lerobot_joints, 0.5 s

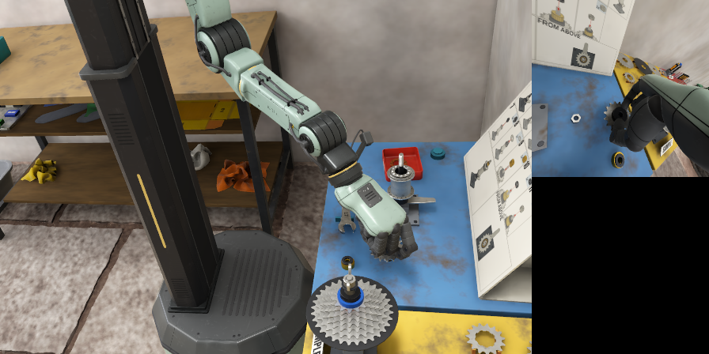R joints 48 14 70 3 -45 -4, 506 -428 874, 3 -3 -100, 71 -70 4, 12, tips 22 36 129, 23 82 130, 8 52 77, -14 51 68. Torso joints 839. Base. Camera 491 -1179 1679, -20 76 -62, 98 14 -14
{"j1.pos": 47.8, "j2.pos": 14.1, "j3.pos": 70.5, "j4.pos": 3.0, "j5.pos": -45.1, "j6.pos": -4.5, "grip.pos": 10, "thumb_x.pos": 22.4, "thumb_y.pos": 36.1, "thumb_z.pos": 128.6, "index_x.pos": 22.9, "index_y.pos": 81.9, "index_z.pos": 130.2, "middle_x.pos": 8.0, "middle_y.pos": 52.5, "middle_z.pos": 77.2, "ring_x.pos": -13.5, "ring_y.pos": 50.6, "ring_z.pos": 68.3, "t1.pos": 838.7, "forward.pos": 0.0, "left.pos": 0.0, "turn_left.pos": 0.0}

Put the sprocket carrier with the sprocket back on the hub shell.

{"j1.pos": 46.0, "j2.pos": 12.1, "j3.pos": 93.2, "j4.pos": 2.5, "j5.pos": -66.2, "j6.pos": -3.7, "grip.pos": 0, "thumb_x.pos": 24.4, "thumb_y.pos": 52.1, "thumb_z.pos": 120.5, "index_x.pos": 25.8, "index_y.pos": 65.9, "index_z.pos": 123.2, "middle_x.pos": 8.0, "middle_y.pos": 53.5, "middle_z.pos": 76.1, "ring_x.pos": -13.5, "ring_y.pos": 50.8, "ring_z.pos": 67.6, "t1.pos": 838.8, "forward.pos": -0.1, "left.pos": 0.0, "turn_left.pos": 0.0}
